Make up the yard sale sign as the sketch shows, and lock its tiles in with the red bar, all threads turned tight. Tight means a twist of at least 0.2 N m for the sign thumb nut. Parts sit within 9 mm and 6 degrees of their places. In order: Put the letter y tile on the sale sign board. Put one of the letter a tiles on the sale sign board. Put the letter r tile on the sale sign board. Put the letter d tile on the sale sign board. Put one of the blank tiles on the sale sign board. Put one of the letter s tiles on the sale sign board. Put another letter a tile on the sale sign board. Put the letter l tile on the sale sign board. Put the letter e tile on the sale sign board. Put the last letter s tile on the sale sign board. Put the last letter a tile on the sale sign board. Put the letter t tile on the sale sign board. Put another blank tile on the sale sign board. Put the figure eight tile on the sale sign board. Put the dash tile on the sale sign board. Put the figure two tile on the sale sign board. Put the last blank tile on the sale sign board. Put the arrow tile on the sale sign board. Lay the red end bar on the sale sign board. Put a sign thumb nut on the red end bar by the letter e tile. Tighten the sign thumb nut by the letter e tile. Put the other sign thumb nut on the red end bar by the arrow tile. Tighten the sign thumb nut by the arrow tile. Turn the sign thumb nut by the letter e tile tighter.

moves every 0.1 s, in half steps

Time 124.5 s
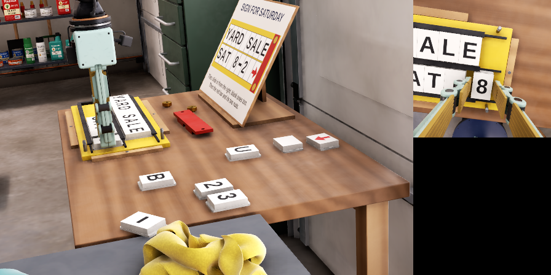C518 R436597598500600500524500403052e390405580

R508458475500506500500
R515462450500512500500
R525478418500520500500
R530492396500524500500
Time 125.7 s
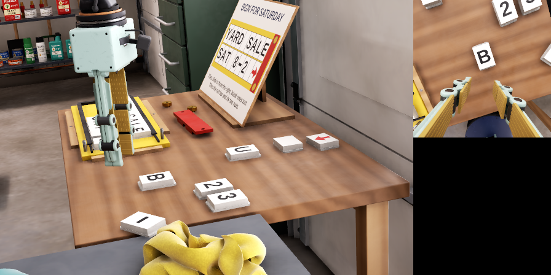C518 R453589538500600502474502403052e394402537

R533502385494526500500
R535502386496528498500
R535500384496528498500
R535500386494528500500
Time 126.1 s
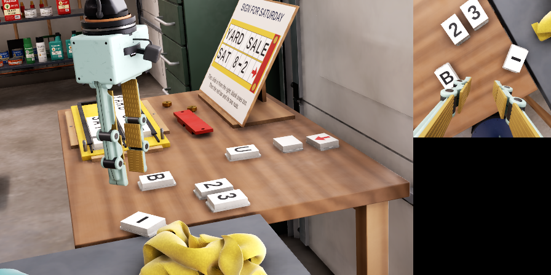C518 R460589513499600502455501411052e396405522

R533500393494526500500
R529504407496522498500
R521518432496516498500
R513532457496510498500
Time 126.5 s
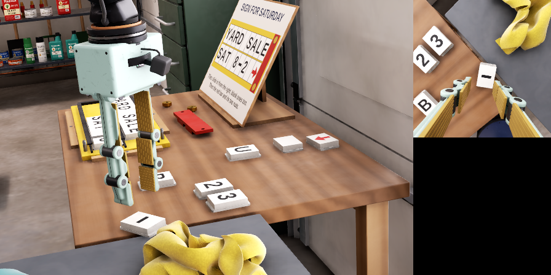C518 R465590493499600502441501420052e399410509

R507534481
R503524495
R501514502
hold
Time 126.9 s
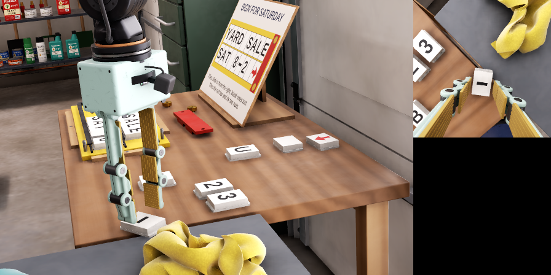C518 R466596490499600500439500421052e402414508

hold
hold
R500512500
R500524500
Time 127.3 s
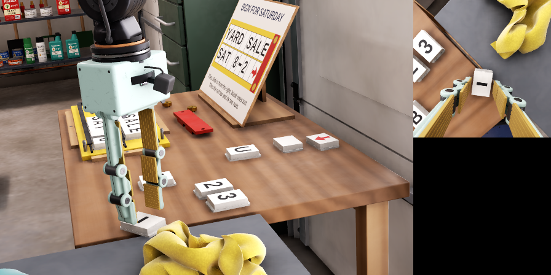C518 R466596490500600500439500420052e402414508

R502526499
R500518500
R500510500
hold
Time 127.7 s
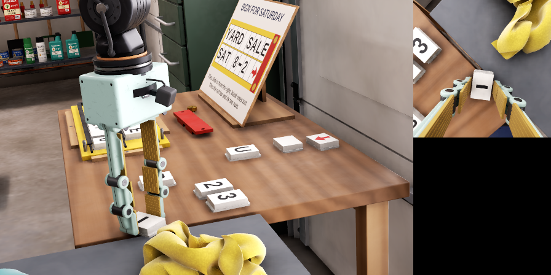C518 R466601490500600500439500420052e404417507

hold
hold
R500500500500502500482
hold
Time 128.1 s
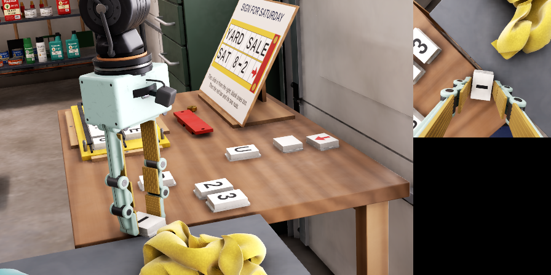C518 R466601490500600500439500421048e404417507

R500500500500500500500
hold
R500498500
R500482500
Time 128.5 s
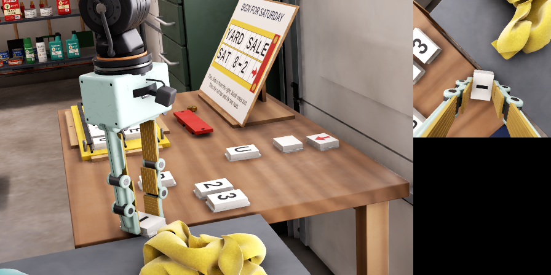C518 R466600490500600500439500421044e404417507

R498466504
R492454525500494500500
R486452549500486500500
R478458579498476501500
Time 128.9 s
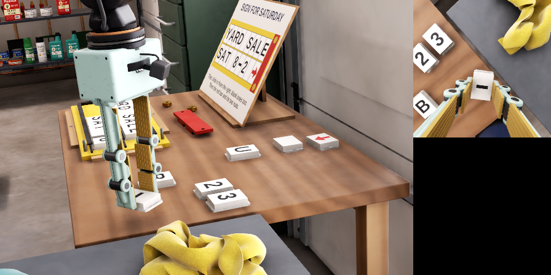C518 R464591497501600499445500417044e399410512

R471470601500472503500
R467486612501470504500
R466494611503468503500
R467500609504468502500
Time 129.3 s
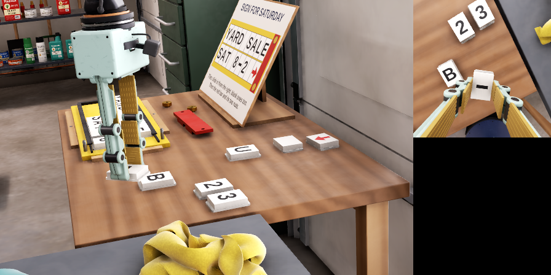C518 R457588521500600498466498406044e395403527

R467500609504468502500
R468500611504468502500
R467502612503470503500
R467500612504470502500
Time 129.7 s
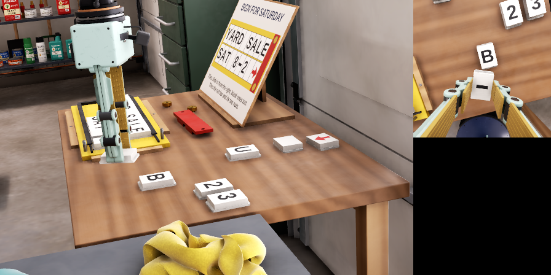C518 R450588545501600498488498401044e393400543

R468500611504468502500
R467500609504468502500
R467500609504470502500
R469500603504472502500
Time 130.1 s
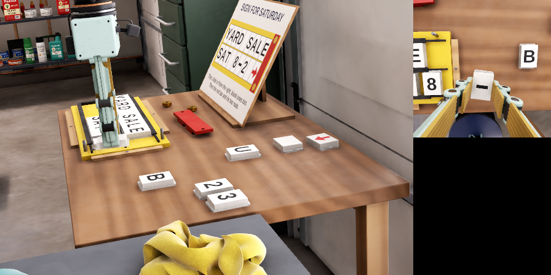C518 R444588569501600498512498401044e389399558

R474504590504474502500
R481520567504482502500
R488534542504488502500
R496540520
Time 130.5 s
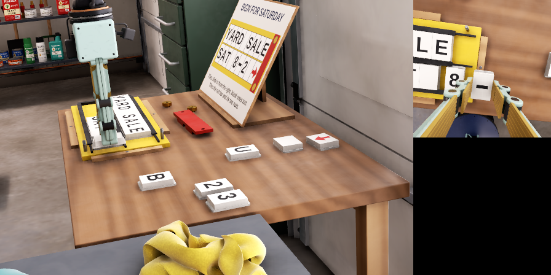C518 R440592582501600498524498403044e389401569

R500534506
R500522500
hold
R502498499500500500500
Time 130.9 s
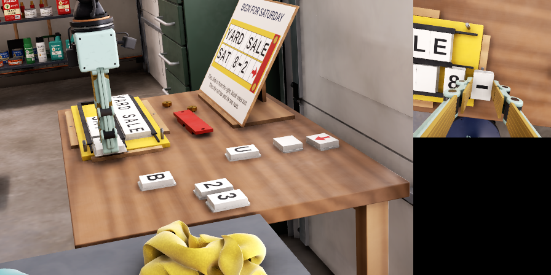C518 R440596582500600500524500403044e393404570

hold
R500500500
hold
R500506500
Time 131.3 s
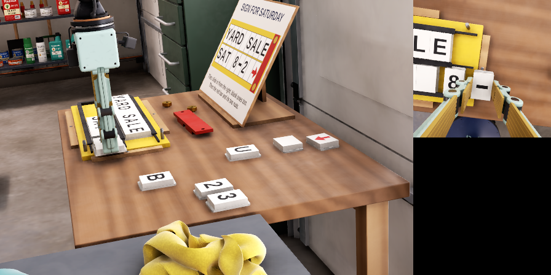C518 R440596582500600500524500403044e393404569

R500510503500498500500
R496508514
R491504529
R486504546
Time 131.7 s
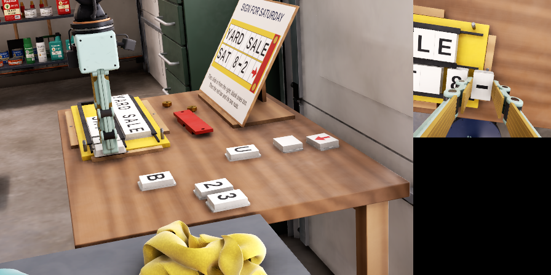C518 R439598586500600500525499403044e393405572

R486504557
R486502557
R486504549
R492504531
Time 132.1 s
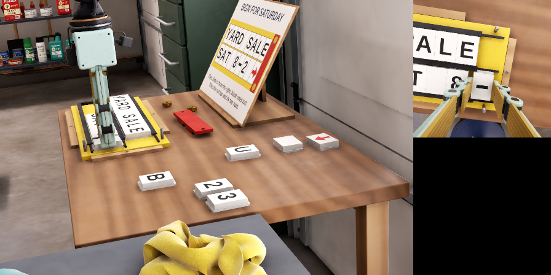C518 R436598597500600499525499403044e391405580

hold
hold
hold
hold
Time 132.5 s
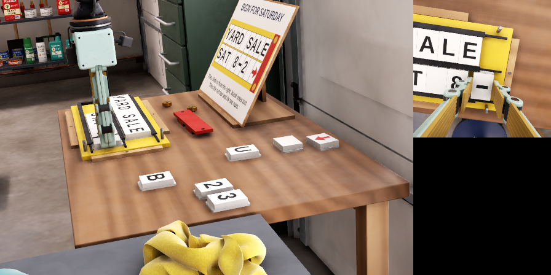C518 R436598598500600500525500403044e391405581

R499504498500500500510
R500504500500500500505
hold
hold
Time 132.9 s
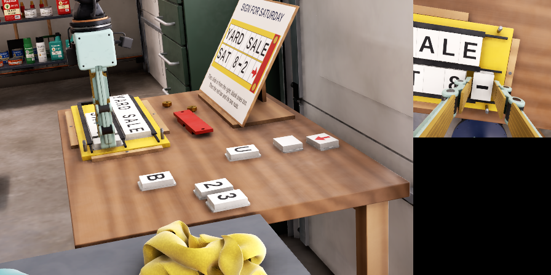C518 R436598598500600500525500403049e391406581

hold
hold
R499490498
R499474498
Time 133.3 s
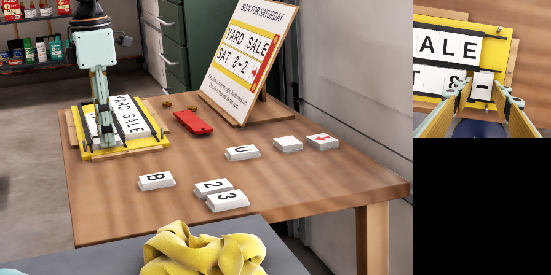C518 R436597598500600500525500403049e390405581

R509460489
R524456472
R544466447
R561486424
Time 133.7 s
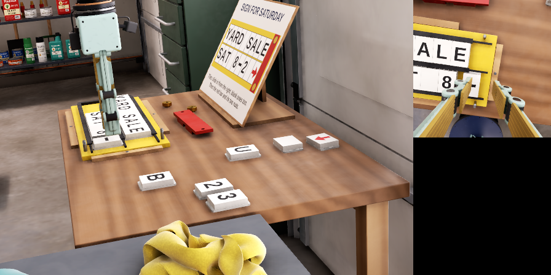C518 R442589590500600500525500403049e387400574

R574500411
R575502410500498500500
R575500410
R574500408
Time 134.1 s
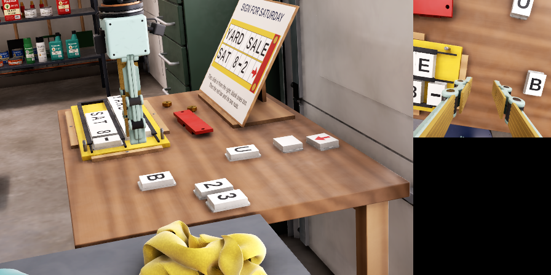C518 R458589570499600501526502403049e395404560

R574500408496498498500
R576502407
R577502408
R574502408
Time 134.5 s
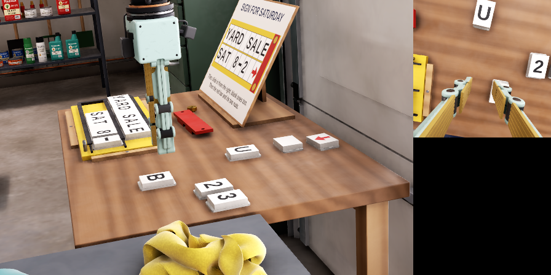C518 R474589550498600501527501404049e402410547

R575502410497498497500
R577502408
R572502412
R566502420
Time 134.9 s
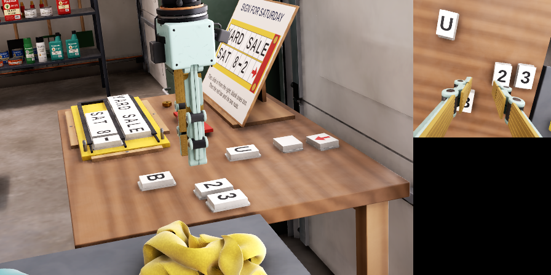C518 R489589531498600501528502404049e409418535

R552510435
R538526455
R522536476
R508532491
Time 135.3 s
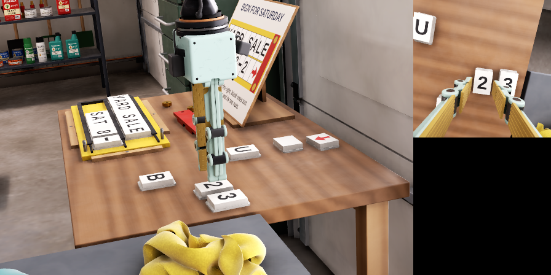C518 R496594522498600501528501404049e415425529

R502520499
hold
hold
hold
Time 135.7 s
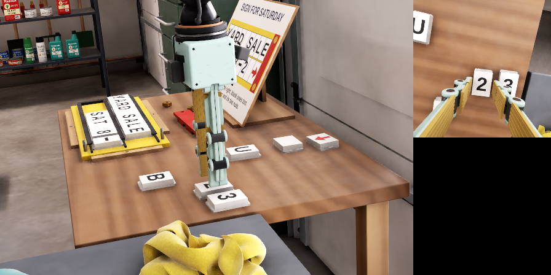C518 R496596522499600500528500404049e415426529

hold
R500512500
R500524500
R500526500500498500500
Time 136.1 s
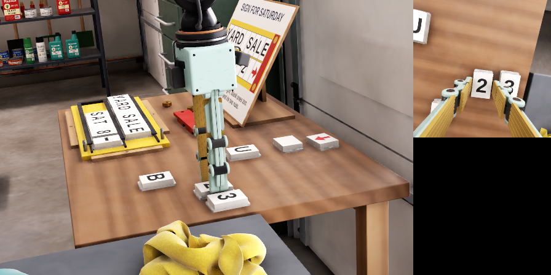C518 R496599522499600500528500404049e416427529

R498518501
R498510501
hold
hold
hold
